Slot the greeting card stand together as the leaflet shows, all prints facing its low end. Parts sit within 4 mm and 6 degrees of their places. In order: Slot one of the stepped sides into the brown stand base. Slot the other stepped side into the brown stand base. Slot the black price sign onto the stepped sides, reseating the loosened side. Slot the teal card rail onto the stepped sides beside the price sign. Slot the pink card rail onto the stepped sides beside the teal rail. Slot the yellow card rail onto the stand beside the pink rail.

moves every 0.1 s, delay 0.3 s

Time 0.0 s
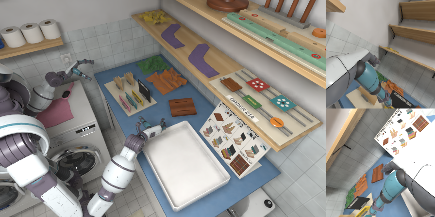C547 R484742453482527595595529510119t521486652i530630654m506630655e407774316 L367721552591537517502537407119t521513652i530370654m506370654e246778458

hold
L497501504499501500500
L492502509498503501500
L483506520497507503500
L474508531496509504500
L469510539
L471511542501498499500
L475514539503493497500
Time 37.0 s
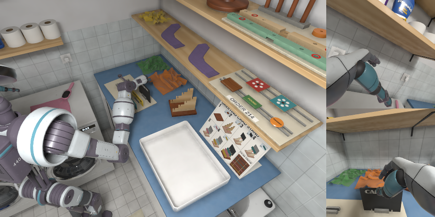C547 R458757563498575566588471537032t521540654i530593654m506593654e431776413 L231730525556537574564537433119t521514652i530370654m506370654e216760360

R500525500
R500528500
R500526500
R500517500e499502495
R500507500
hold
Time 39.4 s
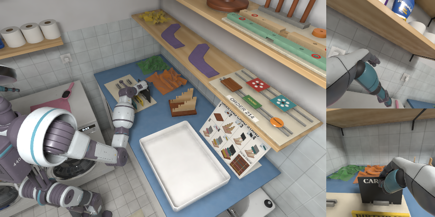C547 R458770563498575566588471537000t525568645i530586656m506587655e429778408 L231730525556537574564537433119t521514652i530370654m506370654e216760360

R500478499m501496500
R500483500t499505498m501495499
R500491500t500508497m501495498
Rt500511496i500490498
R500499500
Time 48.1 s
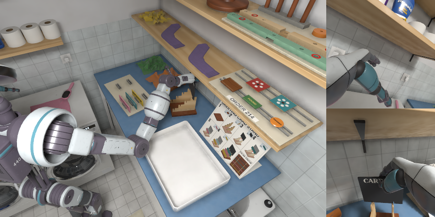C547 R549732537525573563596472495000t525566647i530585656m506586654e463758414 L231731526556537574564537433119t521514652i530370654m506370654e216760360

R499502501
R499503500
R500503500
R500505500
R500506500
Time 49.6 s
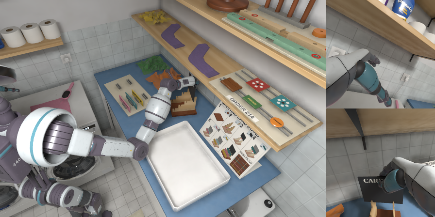C547 R549737537523572565596472497000t526567646i531586656m506586654e462760411 L231731525556537574564537433119t521514652i530370654m506370654e216760360

Rt499508496i499489498m500495500
Rm500493499
R499498499i500490498m500492498
R499499499
R499497500
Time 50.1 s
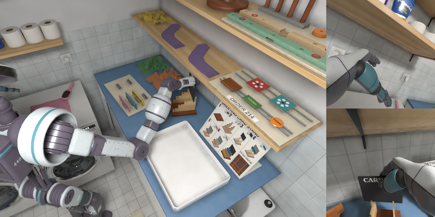C547 R549737537522573565596473497000t526568646i530587656m506586656e462760412 L231730526556538574564537433119t521514652i530370654m506370654e216760360

R500492500m501499499
R500489500m501499498
R500489500m501500498
R500492500t500507496m501498498
R500495500t500506496m500495498
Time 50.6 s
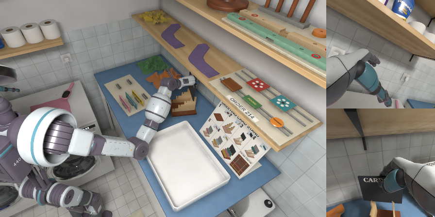C547 R549734537522572565596473497000t526568646i531587656m506587655e463759413 L231730526556537574564537433119t521514652i530370654m506370654e216760360

R500498500t500505497m499492498
hold
hold
hold
hold
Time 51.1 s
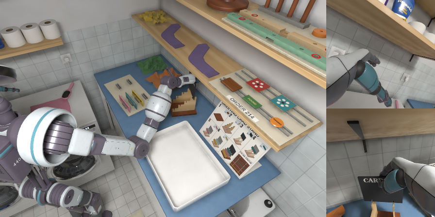C547 R549732537522573565596473497000t526567646i531586656m505586654e463758413 L231730525556537574564537433119t521514652i530370654m506370654e216760360

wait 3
R499500499500499499500
R499501498500497498500
R499502498500497498500
R499502498
R499502500
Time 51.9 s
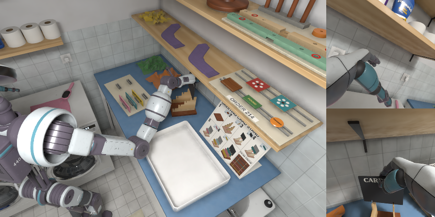C547 R549732537522572565596472499000t526566646i531586656m505585654e463758412 L231731526556537574564537433119t521514652i530370654m506370654e216760360

R500502500
R500503500
R500504500
R500505500
R500505500
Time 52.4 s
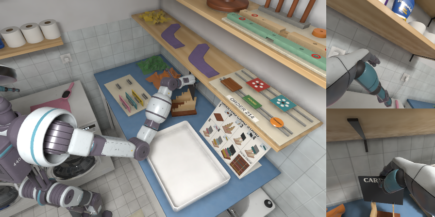C547 R549733536522572566596471500000t526566646i531586656m505585654e463759411 L231730526556538574564537433119t521514652i530370654m506370654e216760360

R500506500
R500506500
R500506499
R500505499
R500505500
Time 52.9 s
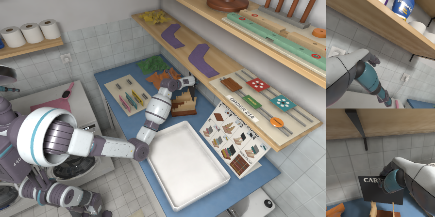C547 R549736537522572566596471500000t526566646i531586656m505585654e463760410 L231730525556538574564537433119t521514652i530370654m506370654e216760360

R500507500
R500509500500500500500
R501501501
R501499501
Rt499505497m501500501
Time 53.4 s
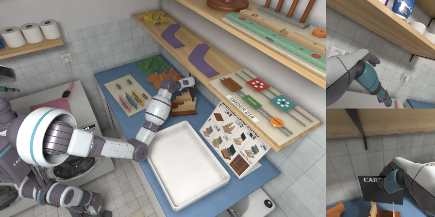C547 R549738536523571566595470500000t527567646i531586656m505585654e462761409 L231731525556537574564537433119t521514652i530370654m506370654e216760360

Rm502501501
Rt500505496m502501501
Rt500504496
Rm500498499
Rm498496498
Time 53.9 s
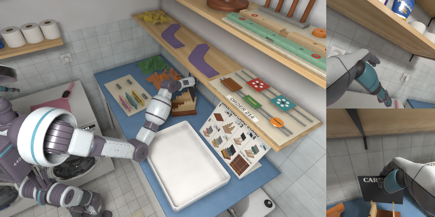C547 R549737536522572566596471500000t526566646i531586656m507587655e462761410 L231731525556538574564537433119t521514652i530370654m506370654e216760360

R500496500
R499491500
R499488500
R500489500
R500492500
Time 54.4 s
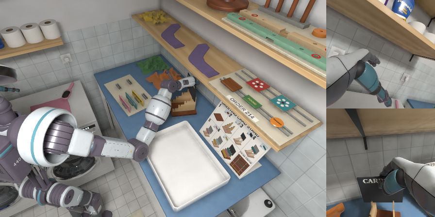C547 R549736537522572566596471500000t526564645i531584656m505585654e462760410 L231730526556538574564537433119t521514652i530370654m506370654e216760360

hold
R500499500
R500499499
hold
hold
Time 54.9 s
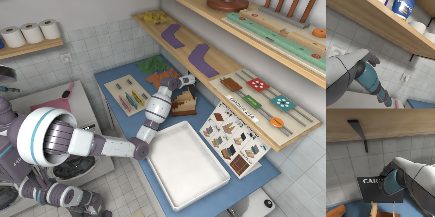C547 R549733537522572566596471500000t526564645i531584656m505585654e463759411 L231730525556538574564537433119t521514652i530370654m506370654e216760360

hold
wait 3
R502500502501504500500
R504500503501507501500
R504500504501508501500
R504499503501507501500
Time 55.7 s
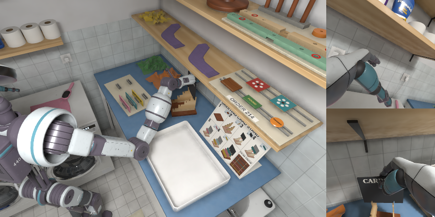C547 R549733537523571566596471498000t526564645i531584656m505585654e462759412 L231730525556537574564537433119t521514652i530370654m506370654e216760360

R502500502500504500500
hold
hold
hold
hold
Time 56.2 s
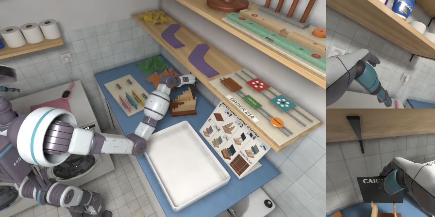C547 R551733538528571564595472489000t526564645i531584656m505585654e460758417 L231731526556538574564537433119t521514652i530370654m506370654e216760360

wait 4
R501499500500501500500
R502497502499502500500
R502496502499502500500
R501498502
R500501500
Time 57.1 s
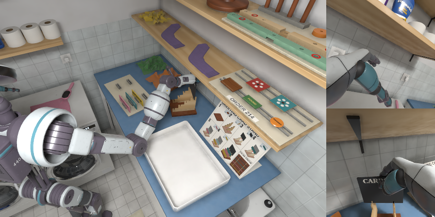C547 R551732538529571564595472488000t526564645i531584656m505585654e460758418 L231730525556538574564537433119t521514652i530370654m506370654e216760360

R500502500
R500502499
R500504500
R500504500
R500505500
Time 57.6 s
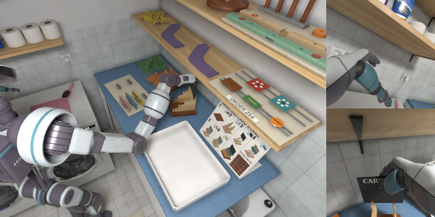C547 R552732538530572563595472487000t526564645i531584656m505585654e459757419 L231730525556537574564537433119t521514652i530370654m506370654e216760360

R499506500
R499507500t501505497i500492498m501500500
R500508501t501504497e501502496
R500510501t500503497i499491498m502498500e501501496
R501511502t500502498m501497500
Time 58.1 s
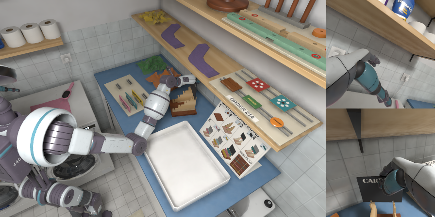C547 R552734538530572563595472487000t526565645i531584656m505586654e459758418 L231730525556537574564537433119t521514652i530370654m506370654e216760360

R501498502500500500500m500495500 L501500501
R500496501m499495499
hold
hold
hold
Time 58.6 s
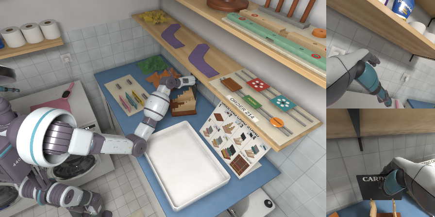C547 R552735538530571563595472487000t526564644i530583656m507585655e459758418 L231731525556538574564537433119t521514652i530370654m506370654e216760360

hold
R500497501
R500494501
R500494500
hold
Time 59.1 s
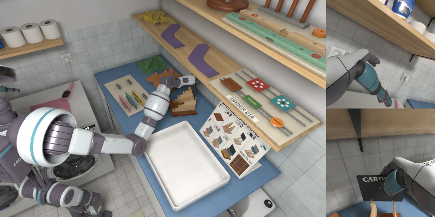C547 R552735538530571563595472487000t526564644i530582656m506584655e459758418 L231731525556537574564537433119t521514652i530370654m506370654e216760360

R500499500
R500499500
hold
hold
hold
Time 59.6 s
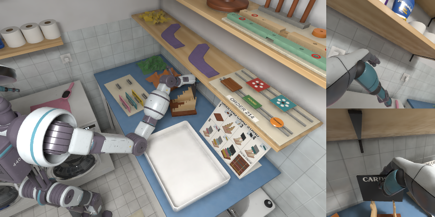C547 R552733539530571563595472487000t526564644i530582656m506584655e459758418 L231731525556537574564537433119t521514652i530370654m506370654e216760360

hold
R500499500
R500499499
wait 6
R500492500
R497485501
R483484504499498500500
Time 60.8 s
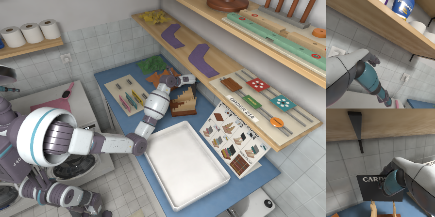C547 R552733538530571563595472487000t526564644i530582656m506584655e460758418 L231731526556537574564537433119t521514652i530370654m506370654e216760360

R467493508498496501500
R456504512498495501500e487510500
R452511514498494500500
R452516514498493500500
R452516514498493501500
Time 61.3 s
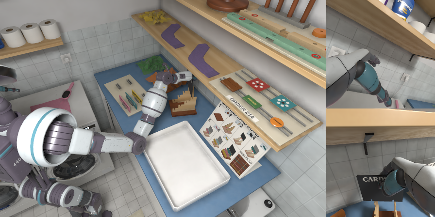C547 R540729541527573563596472491000t526564644i530582656m506584655e457759420 L231731525556538574564537433119t521514652i530370654m506370654e216760360

R452517514498492501500e484512497
R451516514498492501500e485512495
R452515514499492501500e485511496
R452515514499491501500
R451515514499490501500
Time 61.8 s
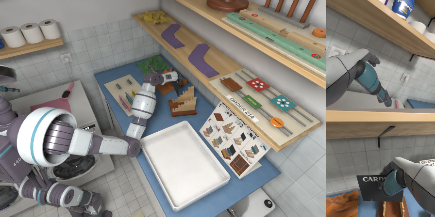C547 R515737548519575563596472505000t526564644i530582656m506584655e447766418 L231731526556538574564537433119t521514652i530370654m506370654e216760360

R451515514500491501500
R451515514500491501500e484509496
R452515514500491501500e486508496
R452514514501491501500e485508496
R451516513501491502500e482509496
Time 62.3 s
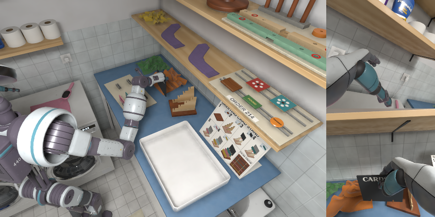C547 R489745555508576565594474520000t526564644i530582656m506584655e438771417 L231731526556538574564537433119t521514652i530370654m506370654e216760360

R452518512501492502500e482509496
R455520512501493501500e482508495
R467525509501495501500e491507491
R479527505501496501500e499505488
R491525501e502505489
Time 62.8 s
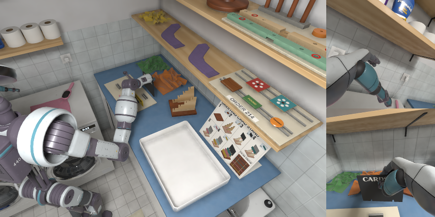C547 R463754562497575566591475533000t526564644i530582656m506584655e429775415 L231731525556538574564537433119t521514652i530370654m506370654e216760360

R497516500e500503493
R500508499
R500503500
R500502500
hold
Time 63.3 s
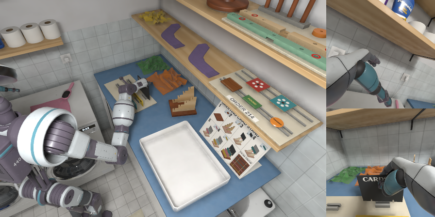C547 R458764563494574566590475536000t526564644i530582656m506584655e429777411 L231730525556537574564537433119t521514652i530370654m506370654e216760360

hold
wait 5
R501501500
R502503500500498499500
R502505500
R501505500
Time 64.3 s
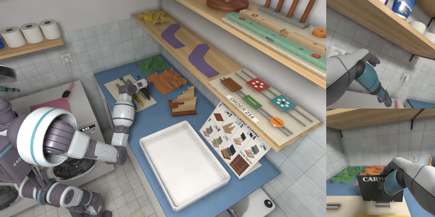C547 R458764563494575566590475536000t526564644i530582656m506584655e429777411 L231731525556537574564537433119t521514652i530370654m506370654e216760360

R500505500
R500504500
R500504500
R500503500
R500504500
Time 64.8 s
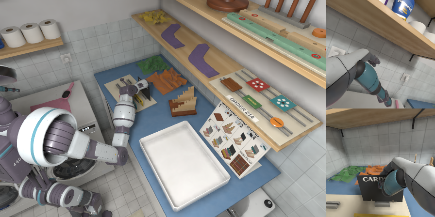C547 R458767563493575566589475537000t526564644i530582656m506584655e429778409 L231731525556538574564537433119t521514652i530370654m506370654e216760360

R500504500
R500506500
R500508500
R500500500500500500500
R500497501
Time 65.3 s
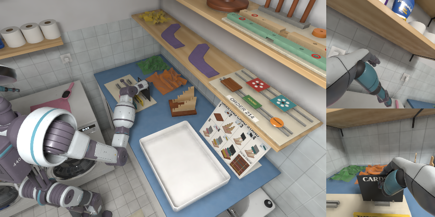C547 R458768563494574567589474537000t526564644i530583656m506584655e429778409 L231731525556537574564537433119t521514652i530370654m506370654e216760360

hold
hold
hold
hold
hold
